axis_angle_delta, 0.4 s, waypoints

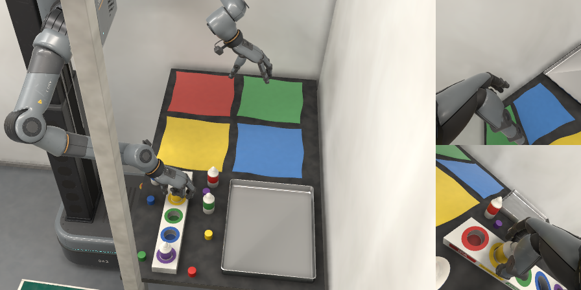R 390 -364 63, 1 0 -100, 100 0 1, 59, tips 16 9 124, 27 84 124, 6 84 124, -13 40 67. L 602 -75 345, 0 0 -100, -100 0 0, 96, tips 17 13 122, 29 -106 123, 6 -107 125, -18 -107 121. Base. Camera 587 -1446 1492, -4 68 -74, 100 9 2

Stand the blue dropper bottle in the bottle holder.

right position: -0.8 0.8 7.3; gripper: 5.8; thumb: 0.0 0.0 0.0; index: 0.0 0.0 0.0; middle: 0.0 0.0 0.0; ring: 0.0 0.0 0.0
left position: 0.0 0.0 0.0
